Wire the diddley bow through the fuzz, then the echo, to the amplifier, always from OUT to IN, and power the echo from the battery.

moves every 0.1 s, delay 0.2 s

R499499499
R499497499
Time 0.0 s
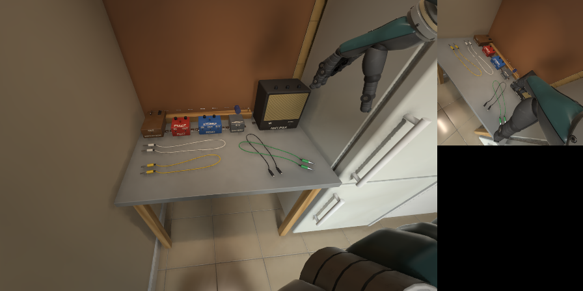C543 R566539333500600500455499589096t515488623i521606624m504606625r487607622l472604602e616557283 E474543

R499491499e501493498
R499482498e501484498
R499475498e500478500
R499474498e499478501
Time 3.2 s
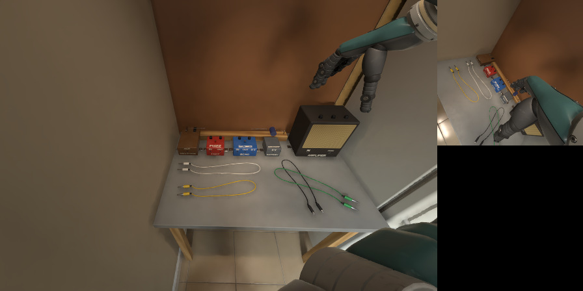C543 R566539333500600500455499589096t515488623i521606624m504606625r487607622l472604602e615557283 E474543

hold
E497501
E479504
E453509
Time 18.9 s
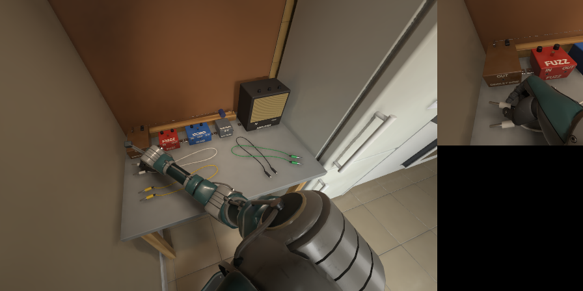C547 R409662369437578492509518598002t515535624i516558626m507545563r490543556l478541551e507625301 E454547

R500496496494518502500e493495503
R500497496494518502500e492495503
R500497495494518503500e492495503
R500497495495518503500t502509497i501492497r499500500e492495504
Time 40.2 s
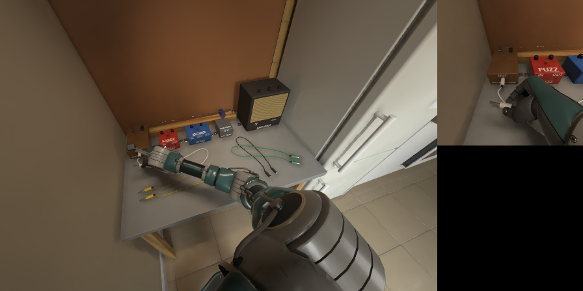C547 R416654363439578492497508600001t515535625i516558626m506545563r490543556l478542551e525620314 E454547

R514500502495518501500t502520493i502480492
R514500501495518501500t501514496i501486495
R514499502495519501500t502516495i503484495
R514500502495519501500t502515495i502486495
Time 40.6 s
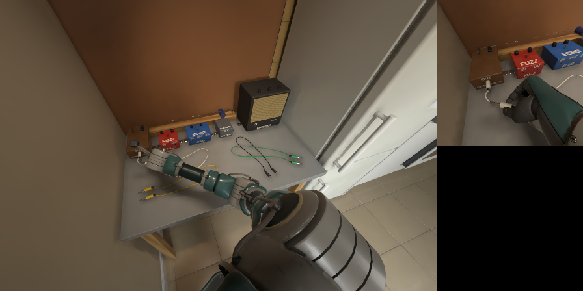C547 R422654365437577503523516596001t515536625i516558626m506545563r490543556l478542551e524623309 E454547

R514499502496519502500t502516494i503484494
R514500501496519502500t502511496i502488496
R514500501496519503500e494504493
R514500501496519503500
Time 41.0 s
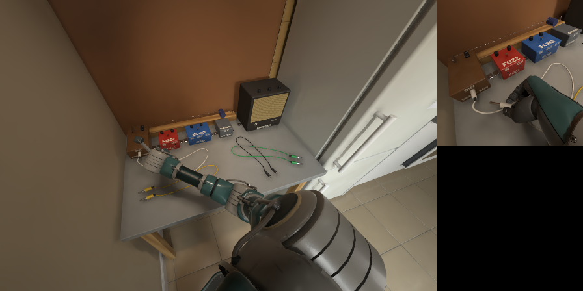C547 R428654367437576515548523585001t515536625i516558626m506545563r490543556l478542551e522626305 E454547

R514499502496519503500
R514500502496519504500
R514500502497518504500
R513500503497518504500
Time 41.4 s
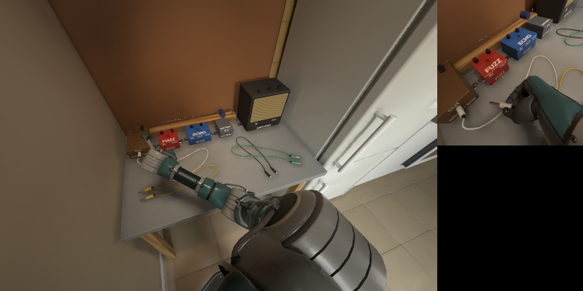C547 R434654368439575527567531567001t515535625i516558626m506545563r490543556l478542551e519627302 E454547

R509502506498519504500
R505505510498519504500e483497500
R500507514498516503500
R496507516498513503500
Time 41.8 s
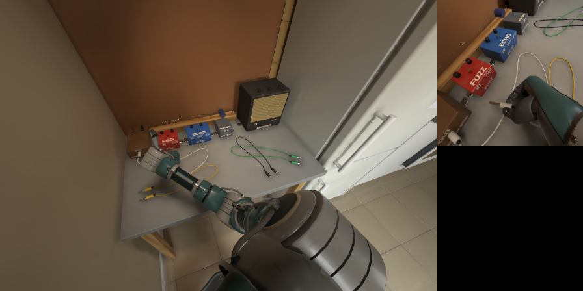C547 R439656371444573540581538546001t515535625i516558626m506545563r490543556l478542551e515629298 E454547

R495505513499510503500
R496503508500507502500t501512497
R499501503
hold
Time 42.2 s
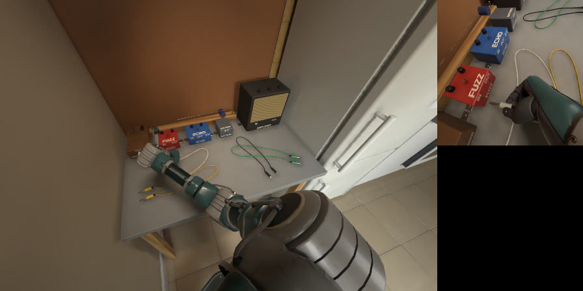C547 R438658378448571547586542530001t515535625i516558626m506545563r490543556l478542551e508626299 E454547

hold
hold
R498500503499503500500
R497500508498505499500
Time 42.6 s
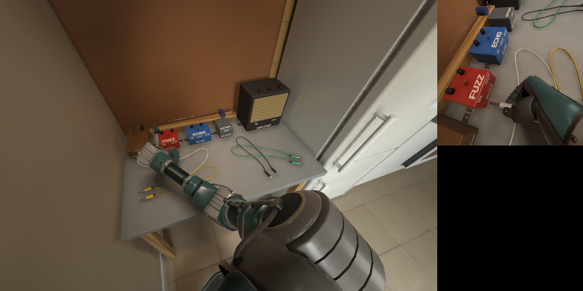C547 R438659378449571548586542529001t515535625i516558626m506545563r490543556l478542551e507626300 E454547

R496499509498504499500
R497499506499502499500
R498499504500501500500
R499499504
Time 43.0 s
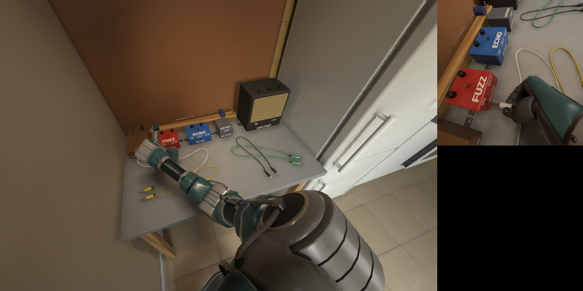C547 R437659382452573549588542523001t515535625i516558626m506545563r490543556l478542551e503623301 E454547

R499499504
R498499504
hold
R500499500
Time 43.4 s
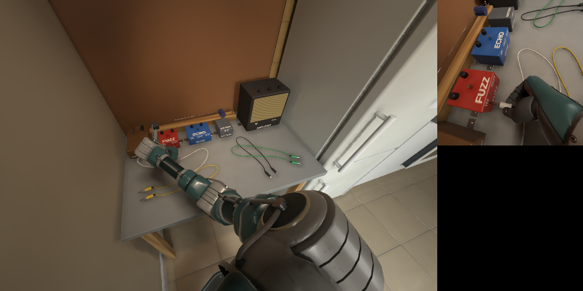C547 R436659384452573549588542523001t515535625i516558626m506545563r490543556l478542551e501622303 E454547

hold
hold
hold
R499499501t502514496i502487496
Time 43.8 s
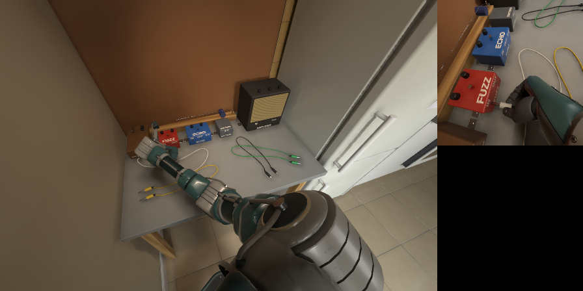C547 R436659384452573549588542523001t515535625i516558626m506545563r490543556l478542551e501621303 E454547

R498499503t503519493i503481493
R498499504t503520493i503480492
R499499504
R498498505
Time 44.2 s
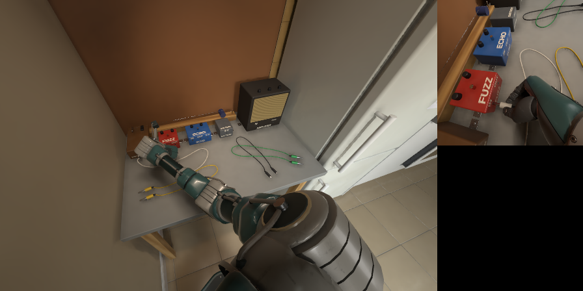C547 R435659385452573549588542523000t515536625i516558626m506545563r490543556l478542551e500621304 E454547

R498498506t504523491i505477490
R498498505t505526489i505473488
Rt505522492i504478491
Rt501507498i501493498
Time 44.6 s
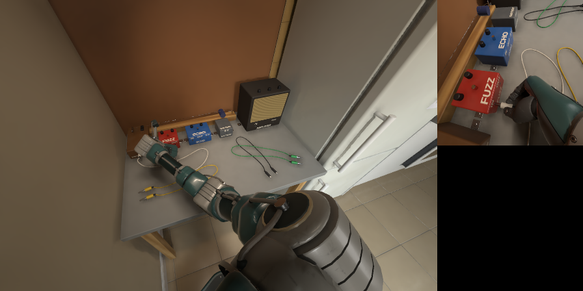C547 R435659387452573549588542523000t513537625i516557626m506545563r490543556l478542551e499619305 E454547

R500499500t500499500i499501500
Rt500498500i498502500
Rt500498500i499502500
Rt500498500i499503500
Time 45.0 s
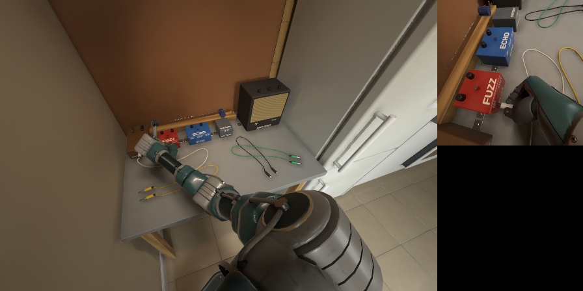C547 R435659388452573549588542523002t513535625i516559626m506545563r490543556l478542551e498619305 E454547

Rt501495500i499506500m500500502r500499501l500499501
Rt501494499i499506499m500501504r500497503l500500503
Rt502496499m500499505r500498506l500499503
Ri500501500m500498507l501498506
R500499498t501500500r500500503
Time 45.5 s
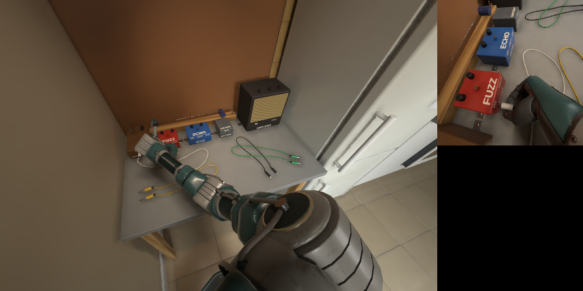C547 R435659388452573549588542523010t513530625i515564626m506545565r490541557l478541552e498619305 E454547

R502500493500498500500i500499500m500499504r500500502l500500503
R503502487501497500500m500500502r500500502l500500502
R504502484501496500500m500500502r500500502
R503501486501496501500r500500502
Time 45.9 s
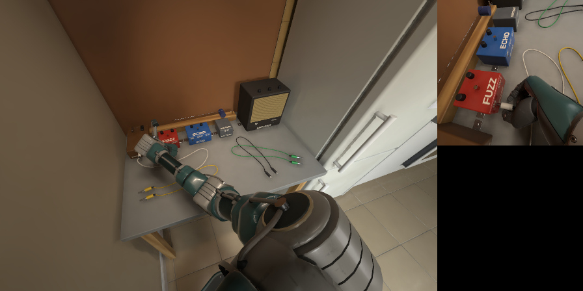C547 R435659387452573549587542524011t515529624i515565626m506543572r490540563l478539558e499619305 E454547

R502500492r500500502
R501500496
hold
hold
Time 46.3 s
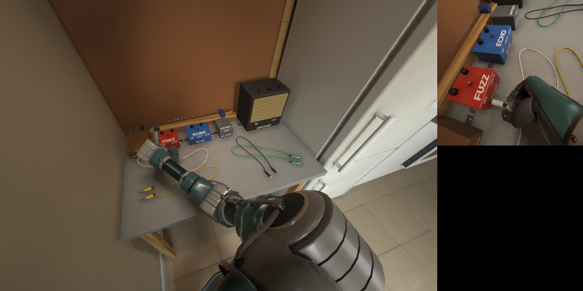C547 R436660382449572547586543528010t515529624i515565626m506543573r490540565l478539559e503623302 E454547

R499499501t501504500i501494500
R499499502
Rt500504500i500494500
R500499500t500504500i500494500
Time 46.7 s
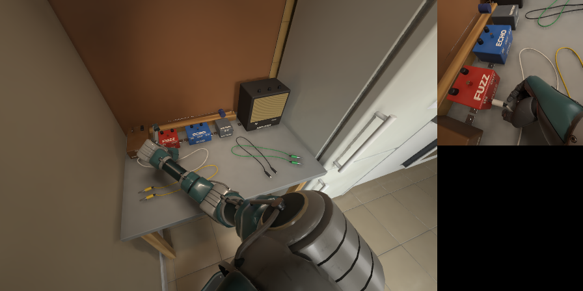C547 R436660383449572547586543528007t515531624i516562626m506543574r490540566l478539559e503623302 E454547

Rt500504500i501494500
Rt500504500i501493499
Rt500504500i501496499
R500499500t500505500i500499499
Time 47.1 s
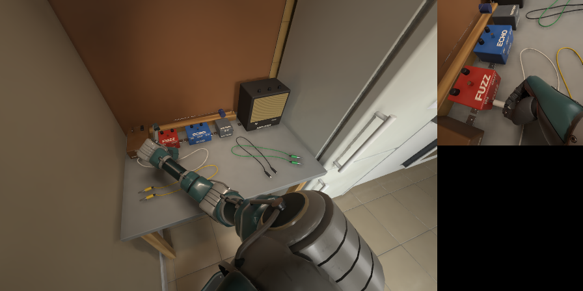C547 R436660383449572547586543528000t515535624i516556626m506543574r490540566l478539559e503623302 E454547

Rt500506500
R499499500t500507500
R498499502t501507498i501493498
R497498503t502518493i503481493m500500498r500501498l501500499
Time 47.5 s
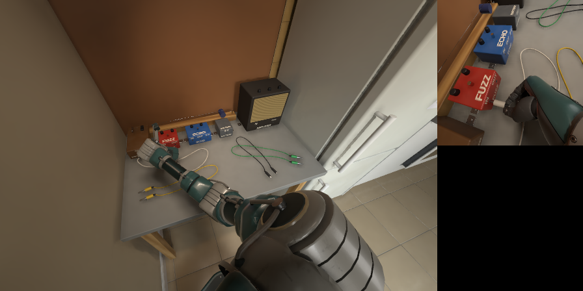C547 R436660383449572547586543528000t514538625i516556626m506543574r490540566l478539559e503623302 E454547

R496498505t504528486i506470486m500500497r500500497l501500497
R496498507501500500500t505532484i507467483m500500497r500500497
R495498508m500500497r500500497l501500497
R494498509m500500497r500500497
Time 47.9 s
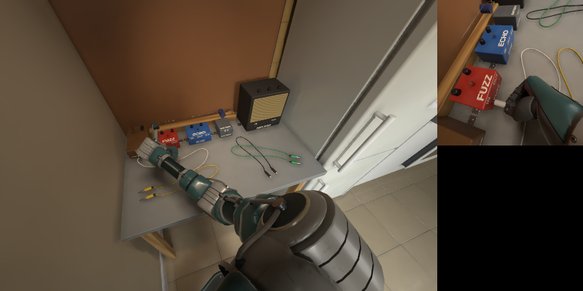C547 R435660385449572547586542528000t513540624i516555626m506543571r490540564l479539557e501622303 E454547

R494498510m500500497r500500497l500500498
R494499511m500500497r500500497l500500498
R495498509
R495498508m500500497r500501498l500501498
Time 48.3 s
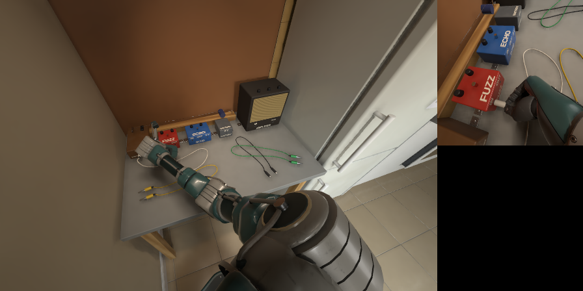C547 R434660387450572547586542527000t513540624i516555626m506543568r490540560l479539554e500620305 E454547

R495498508
Rt506530485m500500498
R496498506t504521490i504477489m500500501r500500501l500500501
R497499504t503503497i501495496m500500505r500499504l500500503e502498504
R498499501t502490500i499508499m500498506l501498504
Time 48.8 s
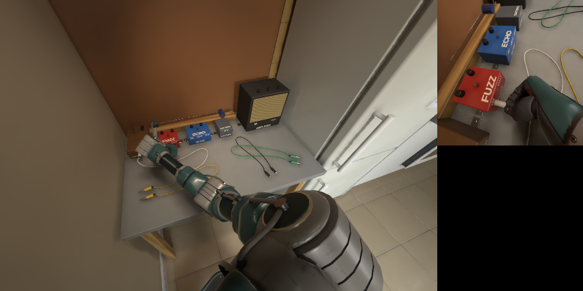C547 R434660388450573547587542527000t513540624i516555626m506543564r490541558l479540552e498619306 E454547

R500499499t502489501i499510500m500500507r500500507l500499506
R501499498t501489501i499511501r499501504
Rt500495500m500501503r500501503
Rt500499500i500501500r500500501
